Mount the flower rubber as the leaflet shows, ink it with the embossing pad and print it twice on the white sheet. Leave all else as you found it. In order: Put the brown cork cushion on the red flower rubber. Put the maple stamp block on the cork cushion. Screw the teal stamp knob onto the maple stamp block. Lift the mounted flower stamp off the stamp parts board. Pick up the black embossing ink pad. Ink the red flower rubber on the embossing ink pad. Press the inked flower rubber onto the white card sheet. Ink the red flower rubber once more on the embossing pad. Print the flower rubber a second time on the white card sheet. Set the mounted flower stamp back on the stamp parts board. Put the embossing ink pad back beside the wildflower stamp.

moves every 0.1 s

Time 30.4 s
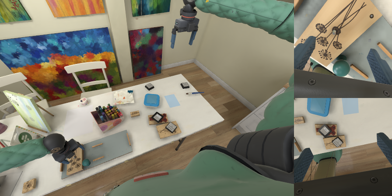C549 R552576415500600500594500535110e657539348 L394691298500600500560500580089e311579221

L509499494500482500496
L509499494500482500500
L509499494500482500496
L510499494500482500500
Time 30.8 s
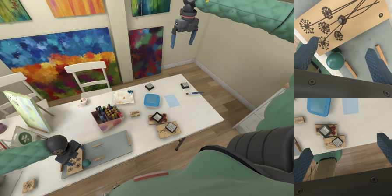C549 R552576415500600500594500535110e657539348 L397691296500600500536500593081e312582221

L510499494500481500496
L509499494500482500500e502506505
L509500493500482500496e502506505
L510500494500481500500e501506505
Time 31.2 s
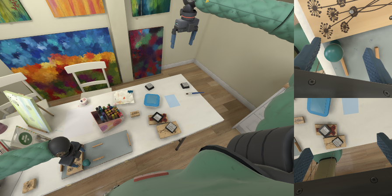C549 R551576415500600500594500535110e657539348 L401692294500600500510500599073e313584221

L510500494500481500497e502508505
L509498495501482500500e502507503
L509499494501482500496e502507503
L509499494500482500500
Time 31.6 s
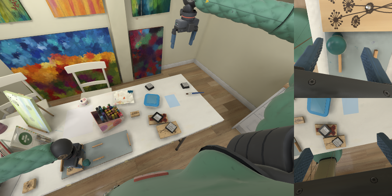C549 R552576415500600500594500535110e657540348 L405692292500600500483499599066e313587222

L508499494500483499500
L506499495500488499500
L504499496500492500500
L502499498500496500500
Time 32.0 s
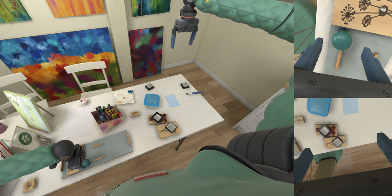C549 R551576415500600500594500535110e657539348 L408691291500600500465500594066e314589221

L501500499500498500500
hold
hold
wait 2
L499499498
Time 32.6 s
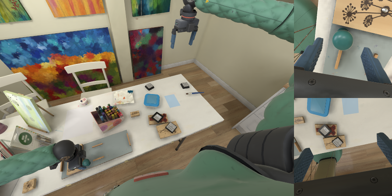C549 R551576415500600500594500535110e657539348 L408692291500600500463500593066e314590222

hold
L500499498
hold
hold
hold
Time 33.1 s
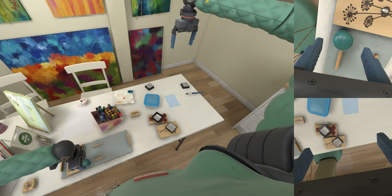C549 R551576415500600500594500535110e657539348 L408692290500600500463500593066e314590221

L500507499
L500514498
L500518498
L500519499
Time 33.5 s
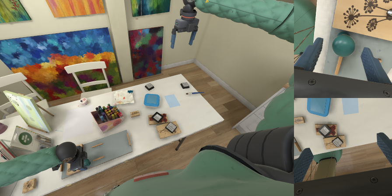C549 R551576415500600500594500535110e657539348 L408698290500600500463500593066e314592222

L500518499e503508509
L500515499e503506509
L500508500
hold
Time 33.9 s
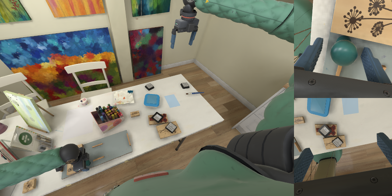C549 R551576415500600500594500535110e657540348 L409703290500600500463500593066e316595224

hold
L499499499500500500460
L499499499500500500460
L500499499501500500460
L500499499501500500460
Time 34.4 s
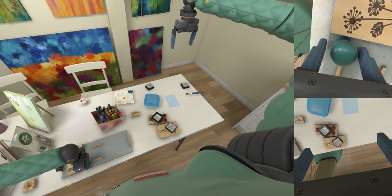C549 R551576415500600500594500535110e657540348 L409703290500600500463500593044e315595224

L500499499500500500460
L500499499500500500490
L500499499500500500490
L499499499500500500490
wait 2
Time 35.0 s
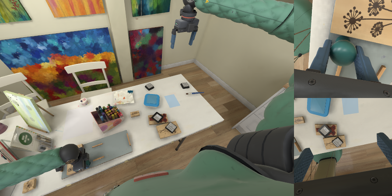C549 R551576415500600500594500535110e657540348 L408703290500600500463500593039e315595224

hold
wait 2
L500489499
L499478499
L490471502
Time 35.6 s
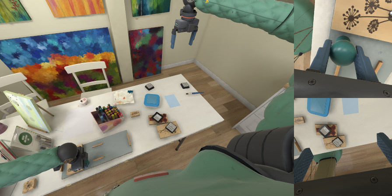C549 R552576415500600500594500535110e657540347 L408698290500600501463500593039e315593222

L478472506
L464481510e493476485
L455490513e494477485
L460497511
